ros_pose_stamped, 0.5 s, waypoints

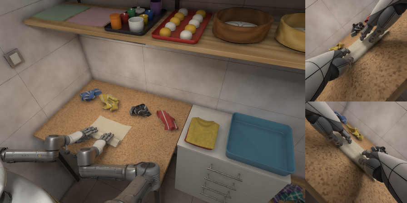R 498 150 799, 15 3 -99, 97 19 15, 40, tips 30 105 101, 29 155 104, 4 166 110, -19 157 105. L 502 289 793, 16 -4 -99, -97 20 -17, 40, tips 30 -104 101, 29 -155 104, 5 -165 110, -19 -156 105. Base. Camera 83 -433 1806, 64 33 -69, 41 -91 -5
right_pose: {position: {x: 0.4981, y: 0.1499, z: 0.7991}, orientation: {x: 0.633, y: 0.770, z: 0.058, w: 0.050}}
right_gripper: {position: 0.0395}
right_thumb: {thumb_x: 0.0304, thumb_y: 0.1045, thumb_z: 0.1013}
right_index: {index_x: 0.0288, index_y: 0.1549, index_z: 0.1044}
right_middle: {middle_x: 0.0044, middle_y: 0.1657, middle_z: 0.1101}
right_ring: {ring_x: -0.0188, ring_y: 0.1569, ring_z: 0.1050}
left_pose: {position: {x: 0.5016, y: 0.2891, z: 0.7927}, orientation: {x: -0.628, y: 0.774, z: -0.065, w: 0.051}}
left_gripper: {position: 0.0399}
left_thumb: {thumb_x: 0.0304, thumb_y: -0.1042, thumb_z: 0.1010}
left_index: {index_x: 0.0292, index_y: -0.1552, index_z: 0.1036}
left_middle: {middle_x: 0.0046, middle_y: -0.1653, middle_z: 0.1097}
left_ring: {ring_x: -0.0188, ring_y: -0.1561, ring_z: 0.1050}
base: {forward: 0.0000, left: 0.0000, turn_left: 0.000}

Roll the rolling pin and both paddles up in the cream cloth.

right_pose: {position: {x: 0.4999, y: 0.1496, z: 0.7986}, orientation: {x: 0.633, y: 0.770, z: 0.058, w: 0.050}}
right_gripper: {position: 0.0401}
right_thumb: {thumb_x: 0.0302, thumb_y: 0.1044, thumb_z: 0.1011}
right_index: {index_x: 0.0288, index_y: 0.1540, index_z: 0.1051}
right_middle: {middle_x: 0.0043, middle_y: 0.1658, middle_z: 0.1099}
right_ring: {ring_x: -0.0187, ring_y: 0.1569, ring_z: 0.1050}
left_pose: {position: {x: 0.5033, y: 0.2898, z: 0.7907}, orientation: {x: -0.628, y: 0.774, z: -0.061, w: 0.048}}
left_gripper: {position: 0.0384}
left_thumb: {thumb_x: 0.0300, thumb_y: -0.1041, thumb_z: 0.1010}
left_index: {index_x: 0.0281, index_y: -0.1519, index_z: 0.1082}
left_middle: {middle_x: 0.0052, middle_y: -0.1653, middle_z: 0.1097}
left_ring: {ring_x: -0.0191, ring_y: -0.1564, ring_z: 0.1053}
